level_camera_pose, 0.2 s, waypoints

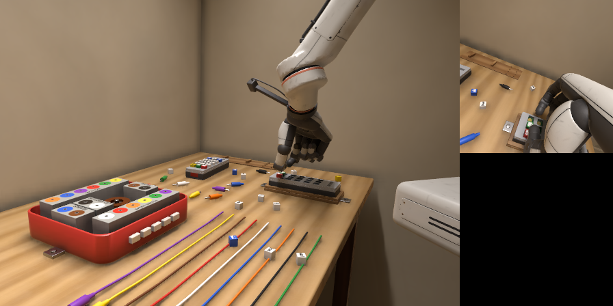R 154 227 862, -19 97 17, 57 -3 82, 12, tips 24 43 154, 25 90 157, 9 63 97, -14 58 87, -30 55 79. Base. Camera 281, 1 21 98, 100 -3 0
R539557465481597517557497582012t500500500i500500500m500500500r500500500l500500500 B500500500

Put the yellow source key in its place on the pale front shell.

R545557469485598516566497575012m500499506r500498505l500501504
